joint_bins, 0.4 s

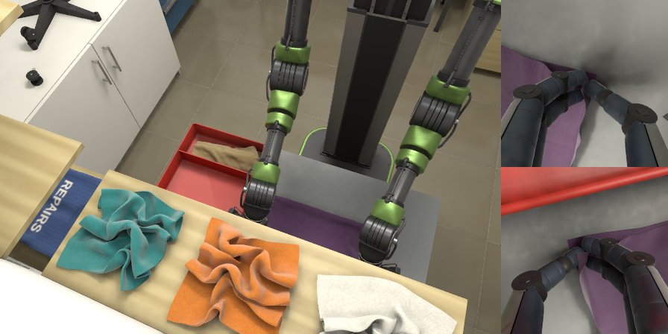R joints -6 23 56 -10 -48 -163, 627 -174 23, -15 0 -99, -98 12 15, 0, tips 0 -8 145, 12 6 146, -12 7 146. L joints -8 23 55 -11 -49 -160, 626 160 23, -15 0 -99, 98 12 -15, 0, tips 0 8 145, 12 -7 146, -12 -7 147. Torso joints 748. Base. Camera 968 38 1183, -42 -24 -88, -38 92 -8

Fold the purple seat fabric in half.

127 123 133 120 148 136 37 128 123 128 128 133 128 128 132 128 128 120 136 118 150 136 35 128 132 128 128 124 128 128 123 128 128 128 128 128
